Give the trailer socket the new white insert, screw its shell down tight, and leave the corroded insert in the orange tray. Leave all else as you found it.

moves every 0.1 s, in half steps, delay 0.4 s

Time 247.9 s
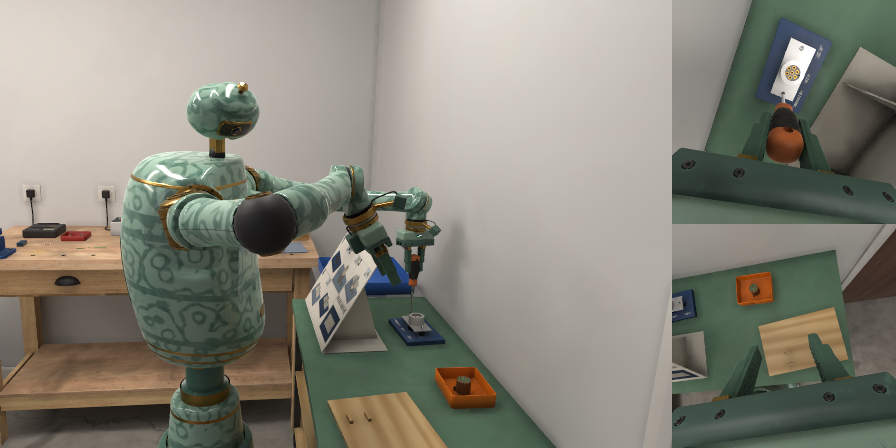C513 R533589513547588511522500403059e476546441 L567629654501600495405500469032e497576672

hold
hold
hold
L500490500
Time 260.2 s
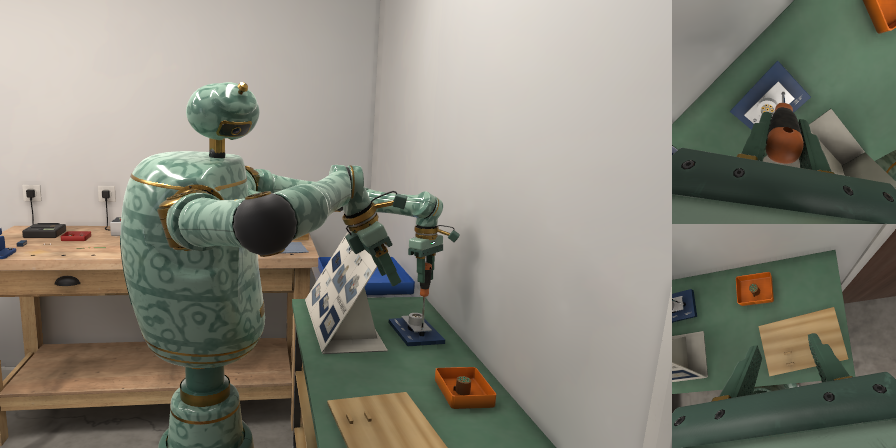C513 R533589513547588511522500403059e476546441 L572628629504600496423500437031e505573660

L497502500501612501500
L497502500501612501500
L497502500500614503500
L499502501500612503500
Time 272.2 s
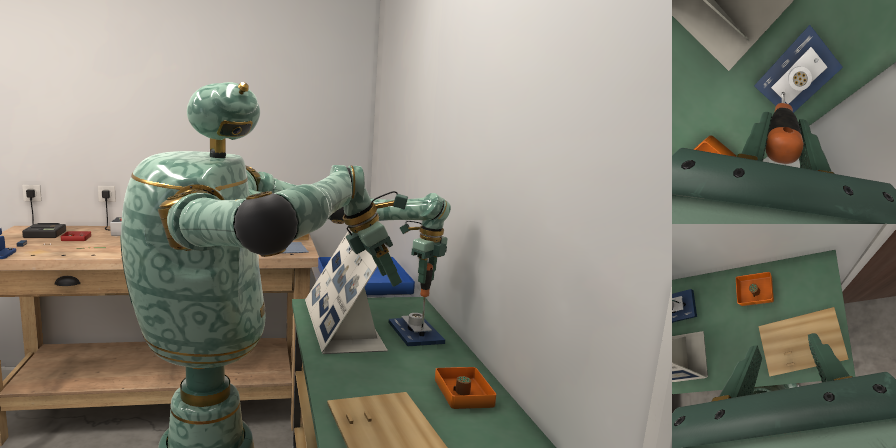C513 R533589513546588511522500403059e476546441 L573628629497600504572500570031e507579651

L499498501501388499500
L497498500499390499500
L499498501499390499500
L499498501500388500500
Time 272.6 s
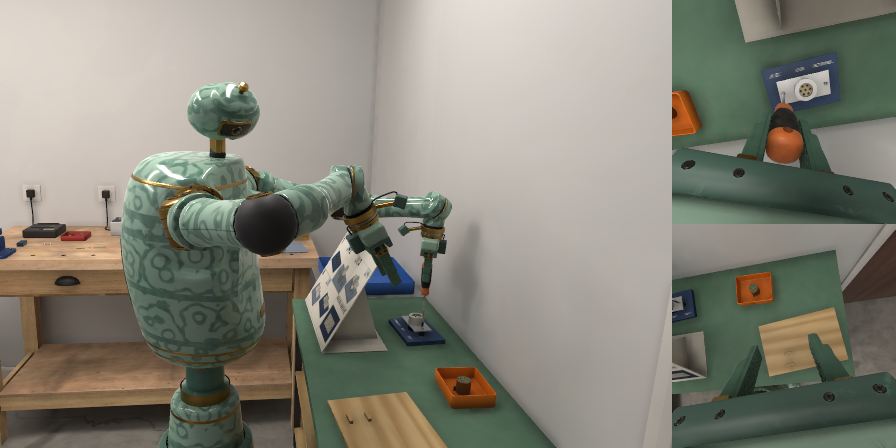C513 R533589513546588511522500403059e476546441 L573627629495600501513500599031e508576651

L500498500500388500500e494486516
L499498499500390497500
L499498499500390497500
L499498501500390500500
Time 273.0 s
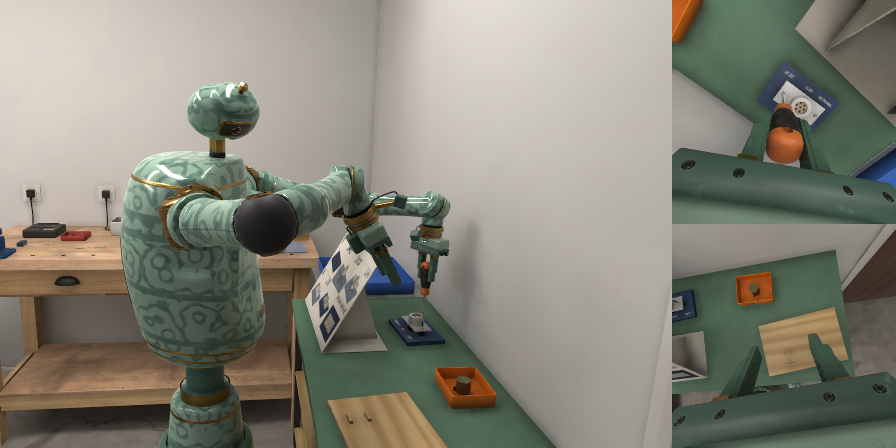C513 R533589513546588511522500403059e476546441 L573627629496600497442500582031e507575654

L499498501499390499500
L497498500499388499500
L497498500499388499500
L499498499500388500500e499480504
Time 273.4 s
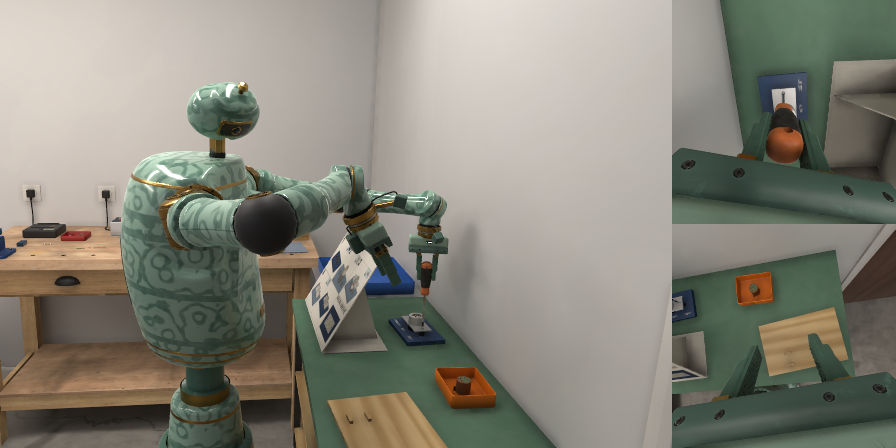C513 R533589513546588511522500403059e476546441 L573627629500600495400500500031e506573657

L500498500500390500500
L500498500499390499500
L497498500499388499500
L497498500500388497500
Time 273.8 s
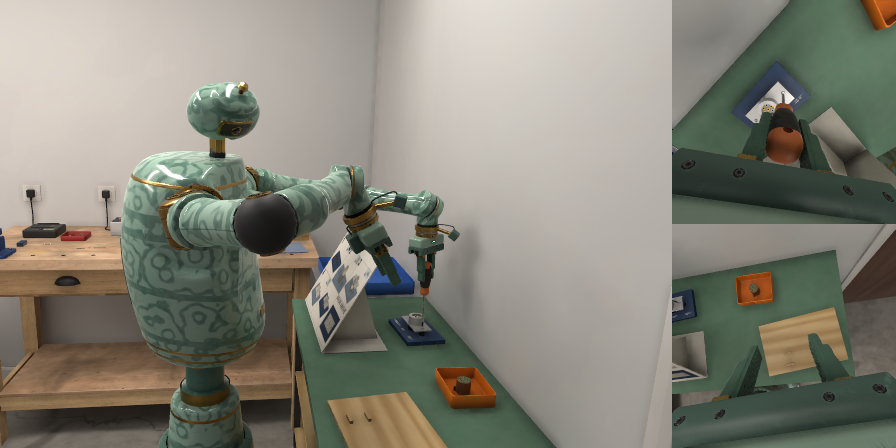C513 R533589513546588511522500403059e476546441 L572627629504600497435500424031e505570660

L499498499500388497500
L499498499499396499500
L500504500499436499500
L500510500
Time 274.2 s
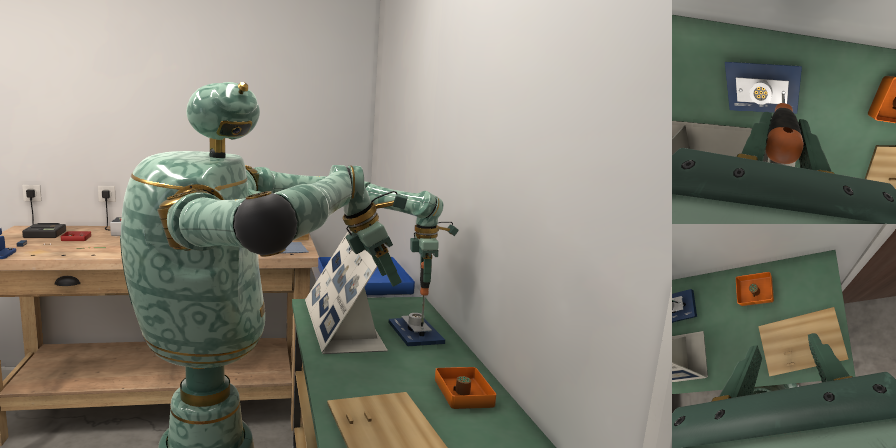C513 R533589513546588511522500403059e476546441 L572627629505600501515500401031e506567660

L500510500
L499502499500500500500
hold
hold
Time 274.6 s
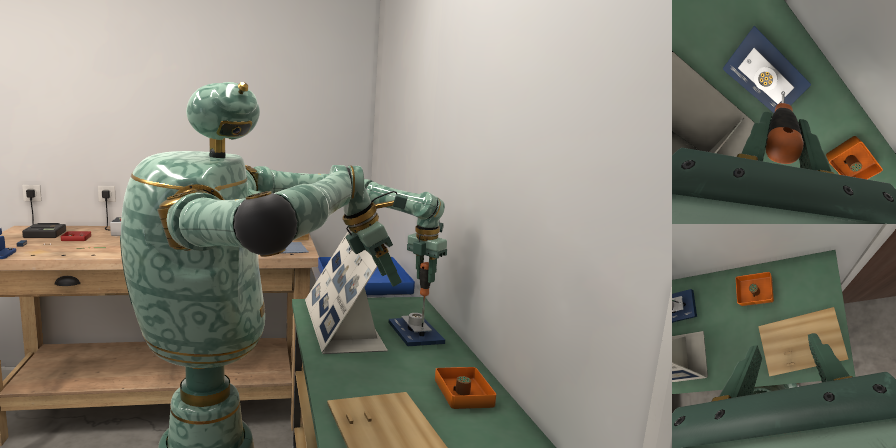C513 R533589513546588511522500403059e476546441 L572628628504600503569500427031e507564658

L499502501499548501500
L499502501500596503500
L499502501500610503500e495512509
L499504501500612503500
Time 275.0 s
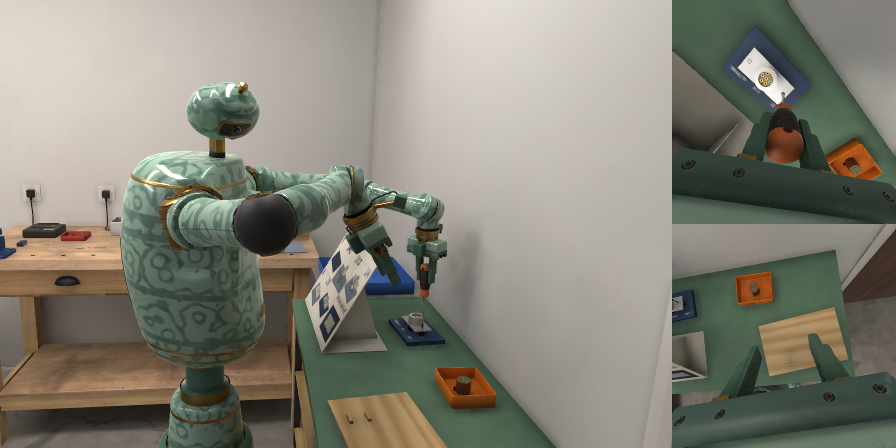C513 R533589513546588511522500403059e476546441 L572628628504600504569500428031e507565658

L499504501500614503500
L499504501500612503500
L497504500501612501500
L497504500501614501500
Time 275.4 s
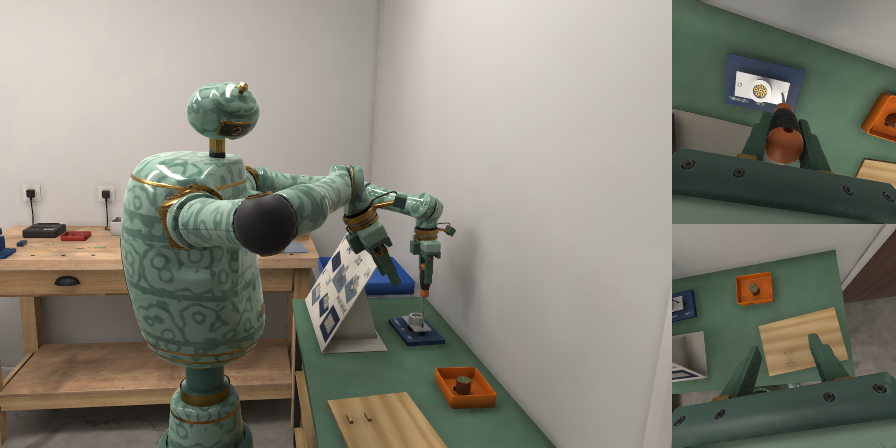C513 R533589513546588511522500403059e476546441 L573628628506600500509500400031e506567660

L499504501500614503500
L500504500500614503500
L500504500501612501500
L497504500501612501500e505506486
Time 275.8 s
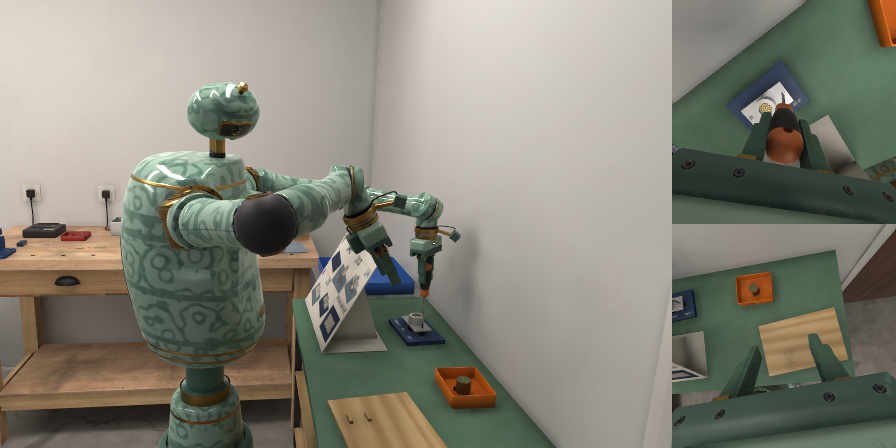C513 R533589513546588511522500403059e476546441 L573628629505600497439500421031e505570660

L499504501500612503500
L499504501500614503500
L497504500500614503500
L499504499501614501500
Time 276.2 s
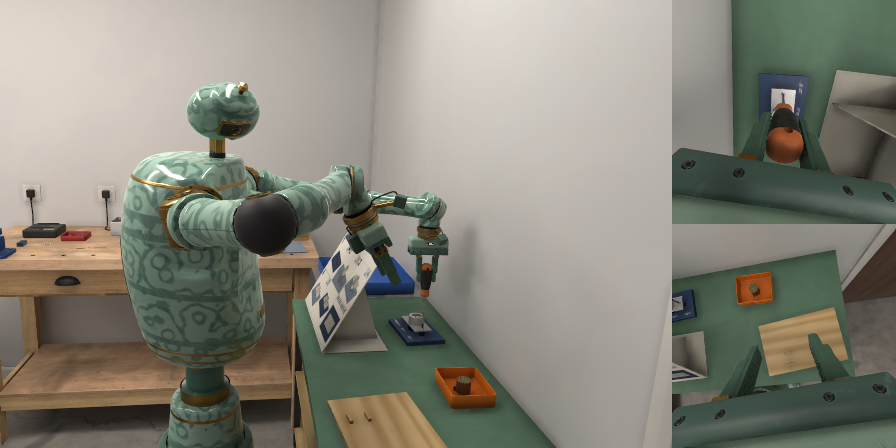C513 R533589513547588511522500403059e476546441 L573628629500600495400500505031e506573657

L497502500501612501500
L499502501499612501500
L499502501500612503500
L499502499501614501500
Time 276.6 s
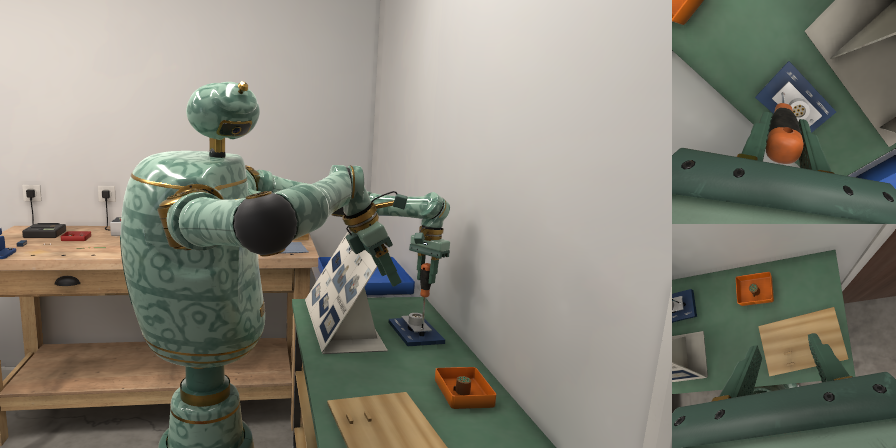C513 R533589513546588511522500403059e476546441 L573629629496600497431500572031e507575654

L497500500500614503500e499506499
L499498501500604503500
L499494501499564501500
L497490500500514500500
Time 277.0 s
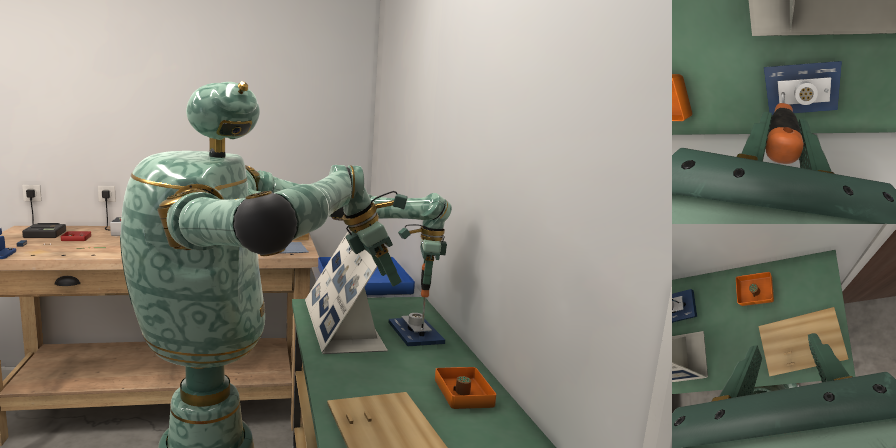C513 R533589513546588511522500403059e476546441 L573629629495600502520499598031e508577651

L497490500500456500500
L500494500500410500500
L501498499499390499500
L500500500500390497500
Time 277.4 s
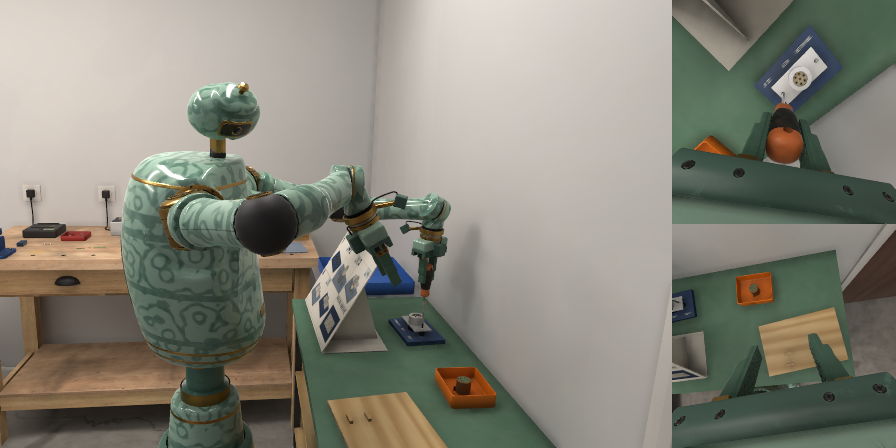C513 R533589513546588511522500403059e476546441 L573628629497600504572500570031e508578651

L499498501501390499500
L497496500500388500500
L499498501499390499500e497486516
L499500501499390499500
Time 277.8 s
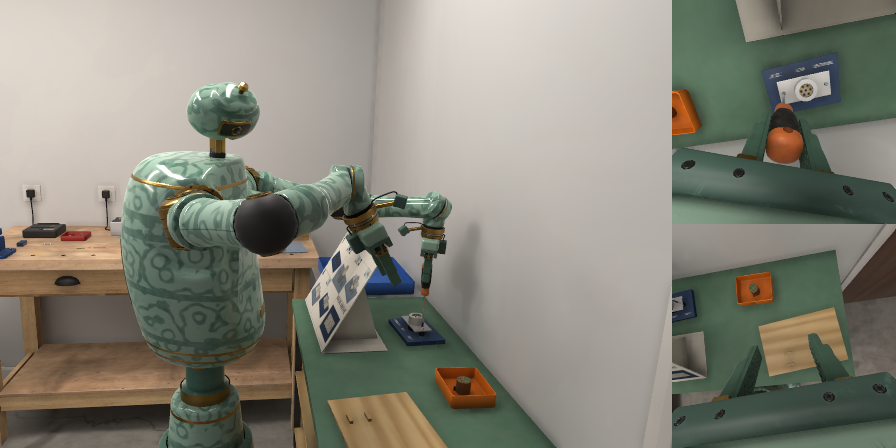C513 R533589513546588511522500403059e476546441 L573627629495600501523500597031e508576651

L499498501500388500500
L500498500500388500500
L499498499500388497500
L497500500500390497500
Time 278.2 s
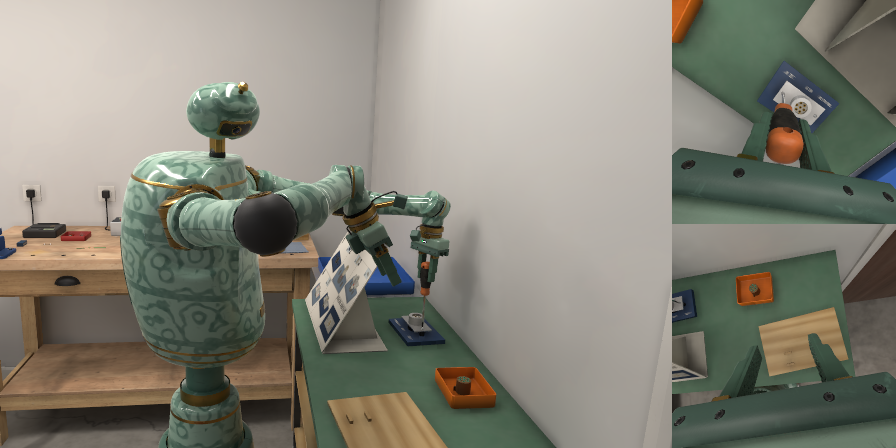C513 R533589513546588511522500403059e476546441 L573627629496600497434500575031e508574654

L497498500499390499500
L499498501500390500500
L500498500500388500500e499480507
L499498499499388499500
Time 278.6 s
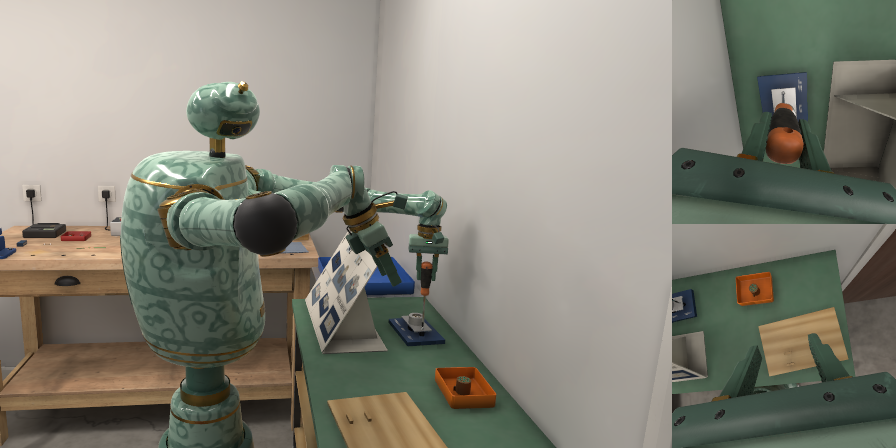C513 R533589513546588511522500403059e476546441 L573627629501600495400501499031e506572657

L497496500499388499500
L499498501499388499500
L500498500499390499500
L499498499499388499500
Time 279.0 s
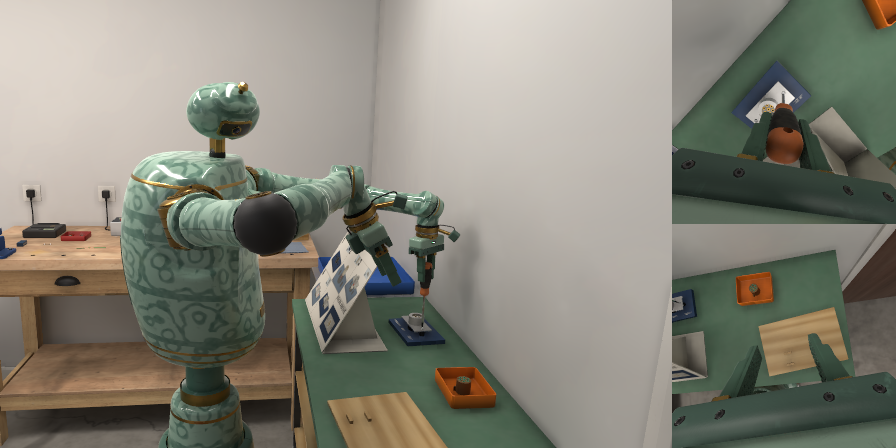C513 R533589513546588511522500403059e476546441 L573627629504600497435500424031e506569660

L499498499500388497500
L499500499501398499500
L500504500500436500500
L500510500
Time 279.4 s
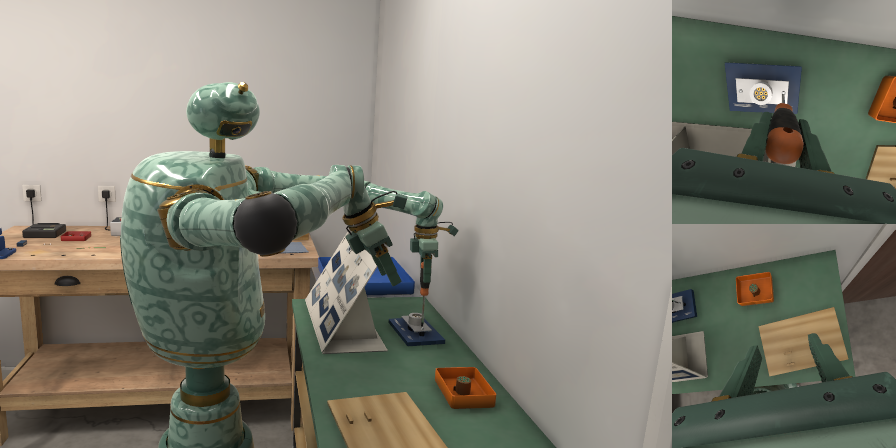C513 R533589513546588511522500403059e476546441 L572627629505600501515500401031e506566660

L499508501
L497502500500500500500
L497502500
hold
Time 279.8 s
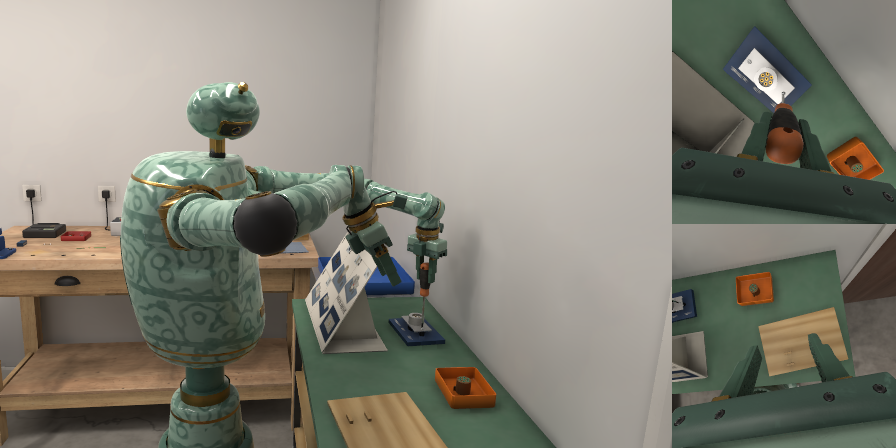C513 R533589513546588511522500403059e476546441 L573628628504600504569500427031e507564658

L499502501500508500500
L499502501500548500500e502502504
L499502501500590503500
L500504500500608503500
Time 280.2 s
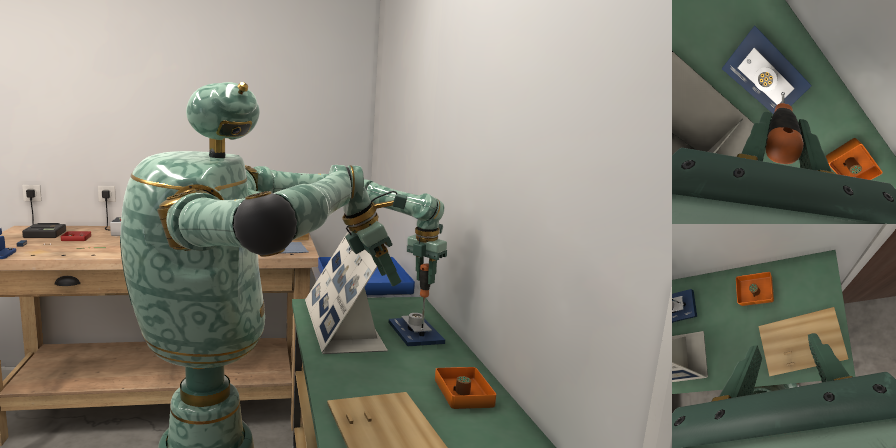C513 R533589513546588511522500403059e476546441 L572629628504600504569500427031e507564658

L500504500501612501500
L497504500501614501500
L499504501500612503500
L499504501500612503500
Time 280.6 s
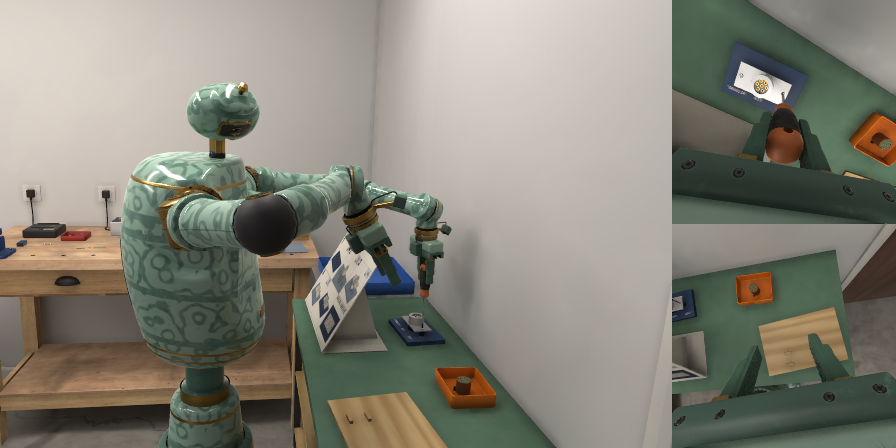C513 R533589513546588511522500403059e476547441 L572629628506600502540500408031e506565659

L500504500500614503500
L500504500500612503500
L497504500501612501500e504508490
L497504500500612500500
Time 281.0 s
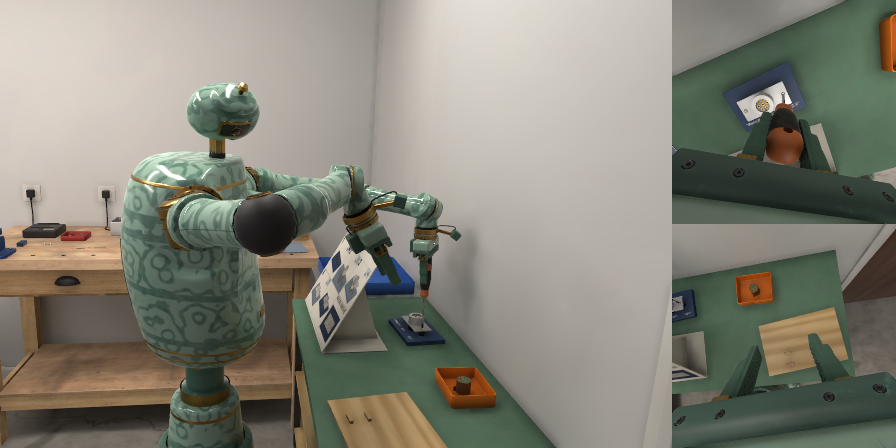C513 R533589513546588511522500403059e476546441 L573629629505600497448500415031e505569660

L499504501500614503500
L500504500500612503500
L500504500501612501500
L499504499500614500500
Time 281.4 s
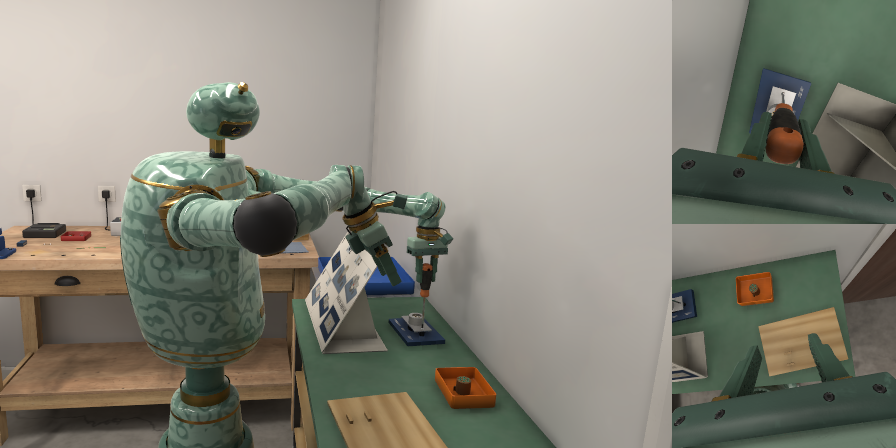C513 R533588513547588511522500403059e476546441 L573629629501600495401500484031e506572659

L497504500500612500500
L500504500501612501500
L500502500500614503500
L500502500500614503500e500502492
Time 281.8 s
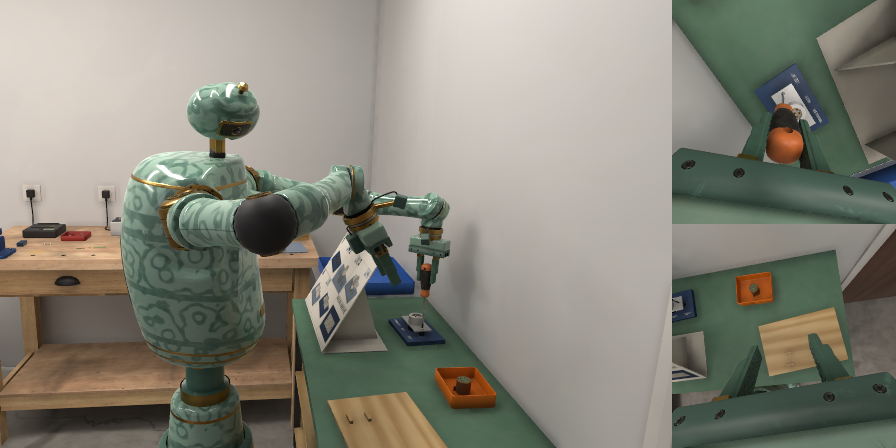C513 R533589513546588511522500403059e476546441 L573629629496600496423500564031e507574655

L497502500500612500500
L497502500500612500500
L499498501499604501500
L500494500500566503500
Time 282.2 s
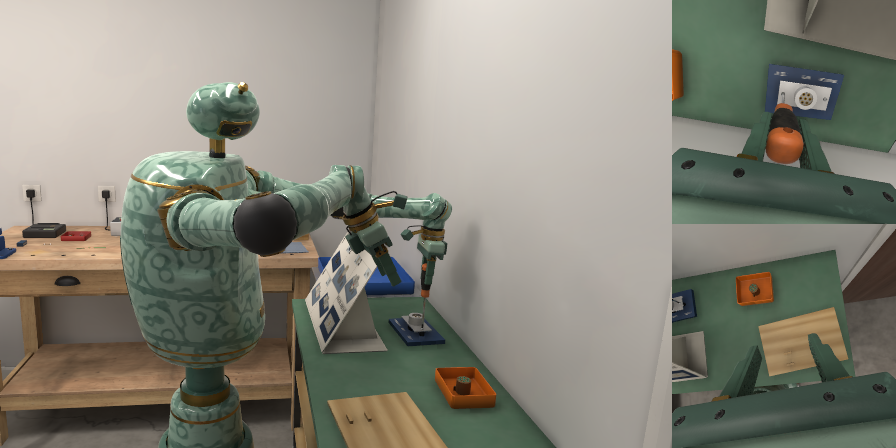C513 R533589513546588511522500403059e476546441 L573629629494600500498499600031e508576651

L500490500500516500500
L499490499500456500500
L497494500500408500500
L499498501499390499500
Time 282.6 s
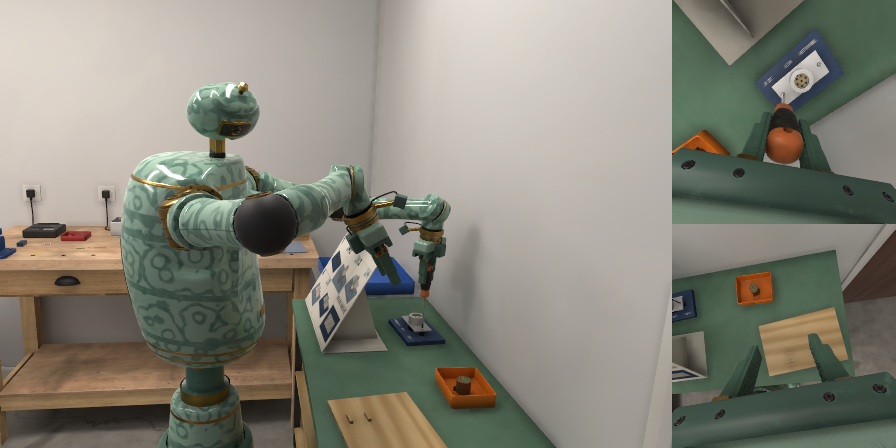C513 R533589513546588511522500403059e476546441 L573629629496600504569500572031e508577651

L501498501500388497500
L500498500501390499500
L497498500500390500500
L497500500499390499500e494488519
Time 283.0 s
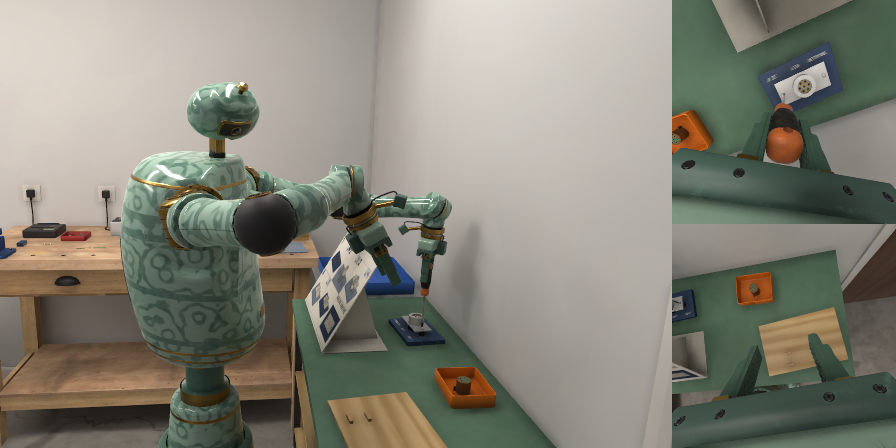C513 R533589513547588511522500403059e476546441 L573627629495600502533500594031e508576651

L500498500500388497500
L499498501499388499500
L497498500499390499500
L500498500500388500500
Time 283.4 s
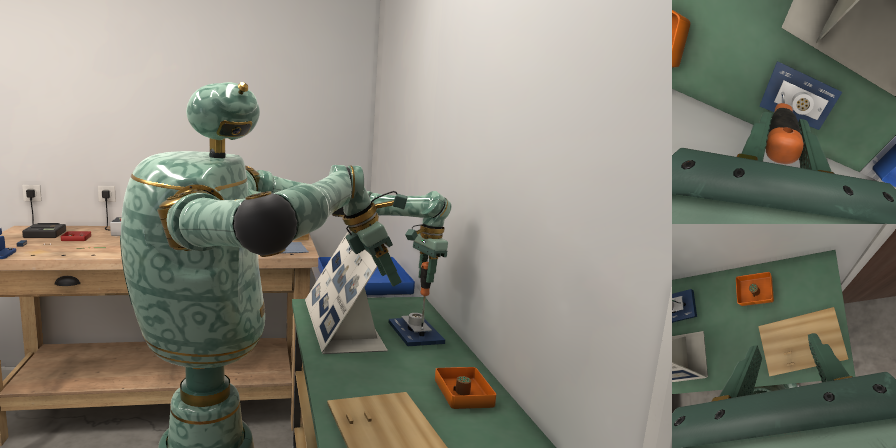C513 R533589513546588511522500403059e476546441 L573627629495600498451500587031e508574653

L500498500500388500500
L499498499499390499500
L497498500499390499500e494484516
L499498501500388500500
